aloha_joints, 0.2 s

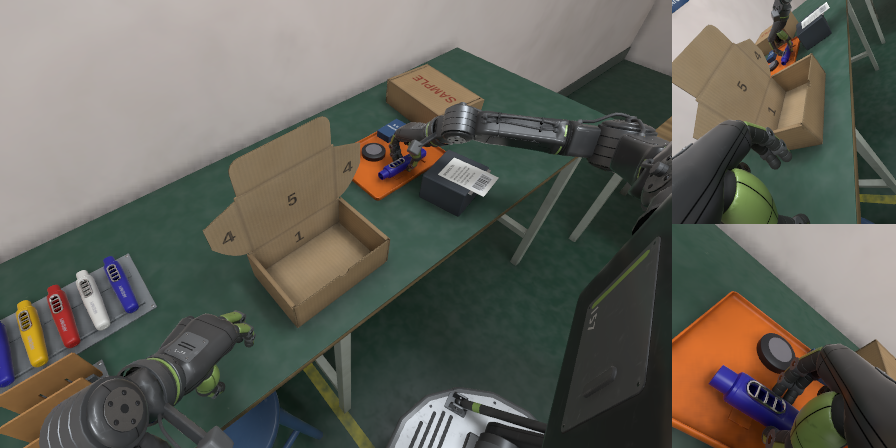R joints 12 62 -18 99 30 -58 48, 502 -466 780, 11 -6 -99, 92 -37 13, 29, tips 15 23 125, 24 67 125, 7 66 126, -10 40 66, -22 39 60. L joints 39 30 -13 96 78 -98 -47, 483 178 898, 6 -13 -99, -17 98 -14, 55, tips 15 -12 124, 24 -82 126, 6 -82 125, -10 -41 66, -22 -39 60. Torso joints 358. Base. Camera 235 261 1445, 35 -53 -77, -85 -52 -3
[0.687, 0.517, -0.225, 1.680, 1.364, -1.711, -0.828, 0.58, 0.015, -0.012, 0.124, 0.024, -0.082, 0.126, 0.006, -0.082, 0.125, -0.010, -0.041, 0.066, -0.022, -0.039, 0.060, 0.216, 1.080, -0.320, 1.735, 0.526, -1.010, 0.839, 0.30, 0.015, 0.023, 0.125, 0.024, 0.067, 0.125, 0.007, 0.066, 0.126, -0.010, 0.040, 0.066, -0.022, 0.039, 0.060, 0.358, 0.000, 0.000, 0.000]

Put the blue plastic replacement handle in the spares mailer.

[0.687, 0.517, -0.225, 1.680, 1.364, -1.710, -0.828, 0.58, 0.015, -0.012, 0.124, 0.024, -0.082, 0.126, 0.006, -0.082, 0.125, -0.010, -0.041, 0.066, -0.021, -0.039, 0.060, 0.216, 1.084, -0.318, 1.737, 0.530, -1.012, 0.838, 0.15, 0.015, 0.022, 0.124, 0.024, 0.062, 0.125, 0.007, 0.066, 0.126, -0.010, 0.040, 0.066, -0.021, 0.039, 0.060, 0.358, 0.000, 0.000, 0.000]
